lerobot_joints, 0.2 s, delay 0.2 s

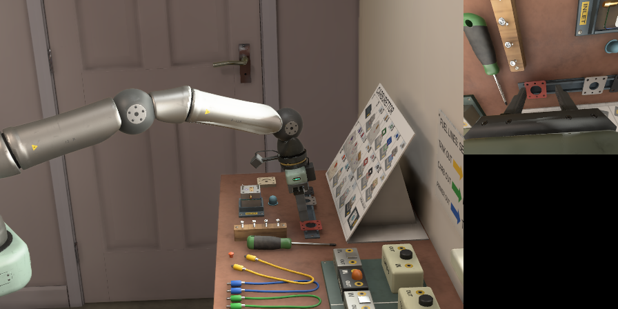R joints 13 72 -10 37 7 63 16, 764 -224 50, 12 -9 -99, 57 82 0, 59. Torso joints 579. Base. Camera -308 -1557 845, 51 78 -35, 82 -56 -5
{"j1.pos": 13.5, "j2.pos": 72.3, "j3.pos": -9.6, "j4.pos": 36.8, "j5.pos": 7.1, "j6.pos": 63.1, "j7.pos": 16.4, "grip.pos": 54, "t1.pos": 579.3, "forward.pos": 0.0, "left.pos": 0.0, "turn_left.pos": 0.0}

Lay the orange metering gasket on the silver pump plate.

{"j1.pos": 14.9, "j2.pos": 74.2, "j3.pos": -9.5, "j4.pos": 33.8, "j5.pos": 7.0, "j6.pos": 62.9, "j7.pos": 15.3, "grip.pos": 54, "t1.pos": 579.3, "forward.pos": 0.1, "left.pos": 0.0, "turn_left.pos": 0.0}
